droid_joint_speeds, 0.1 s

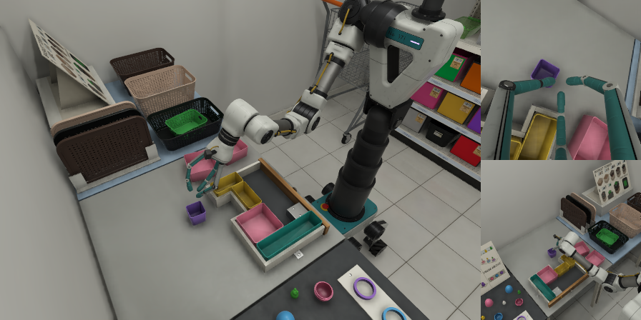R joints 33 -6 -19 88 -9 -89 112, 735 -114 97, 56 -5 -83, -8 -100 1, 23, tips 0 -18 199, 15 9 199, -15 9 199. Torso joints 390. Base. Camera 938 467 829, -38 -60 -70, -84 54 0

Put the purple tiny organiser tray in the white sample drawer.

[0.04, -0.02, -0.01, -0.11, 0.00, 0.07, 0.02, 0.87, 0.000, 0.000, 0.000, 0.000, 0.000, 0.000, 0.000, 0.000, 0.000, 0.000, 0.000, 0.000, 0.00]
